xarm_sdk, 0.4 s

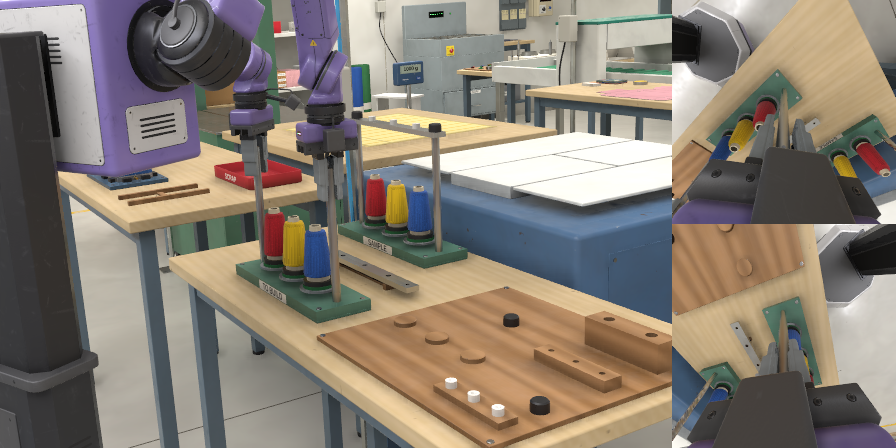R 394 -194 212, 0 1 -100, -84 55 0, 16. L 523 86 212, 0 0 -100, 98 21 0, 28. Base. Camera -784 -1088 534, 77 58 -25, 59 -81 -6
right.set_servo_cartesian([393.8, -194.5, 211.8, 179.9, 0.5, -123.2])
right.set_gripper_position(140)
left.set_servo_cartesian([523.3, 86.4, 211.9, 180.0, -0.3, 102.4])
left.set_gripper_position(249)
base.move(0.0, 0.0, 0.0)

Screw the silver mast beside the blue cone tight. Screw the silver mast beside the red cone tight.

right.set_servo_cartesian([393.0, -195.3, 211.6, 179.6, -0.2, -123.0])
right.set_gripper_position(249)
left.set_servo_cartesian([522.8, 86.0, 212.1, 180.0, -0.2, 102.6])
base.move(-0.2, 0.0, 0.0)
